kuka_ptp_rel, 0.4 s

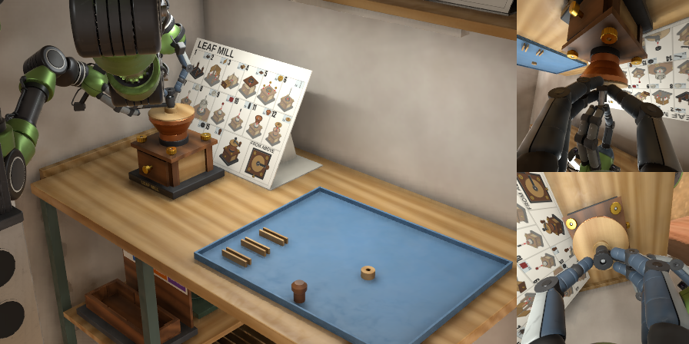R joints -51 51 58 -32 -89 -124, 556 273 239, -5 1 -100, -98 20 5, 26, tips 0 -22 144, 12 19 146, -12 22 146. L joints 38 -11 125 37 -62 -152, 496 326 198, 59 -57 -57, 70 71 0, 5, tips 0 13 145, 12 -8 146, -12 -10 146. Torso joints 713. Base. Camera -564 -1135 880, 64 64 -44, 70 -72 -3

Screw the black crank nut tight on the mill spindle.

R: PTP_REL {A1 2.00, A2 -2.76, A3 4.91, A4 14.21, A5 6.30, A6 -23.68}
R: GRIP(15.5)
R: SET_thumb({thumb_x 0.0, thumb_y 0.9, thumb_z 0.2})
R: SET_index({index_x 0.0, index_y 2.4, index_z 0.2})
R: SET_middle({middle_x 0.0, middle_y -0.9, middle_z 0.3})
L: PTP_REL {A1 0.09, A2 0.04, A3 -0.08, A4 0.10, A5 -0.02, A6 -0.08}
L: GRIP(0.0)
